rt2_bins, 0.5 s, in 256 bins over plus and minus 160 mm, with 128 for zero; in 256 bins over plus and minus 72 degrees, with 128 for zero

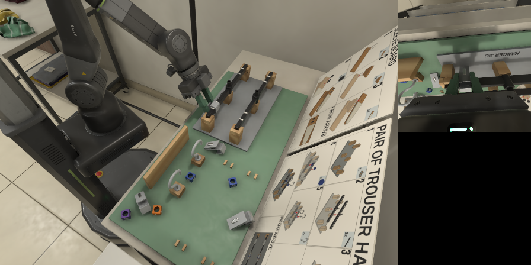R 304 -350 73, 13 -46 -88, 96 27 0, 25. Base. Camera -84 -746 630, 40 48 -78, 72 -69 -5

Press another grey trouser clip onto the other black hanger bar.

0 128 128 128 128 128 128 163 128 128 128
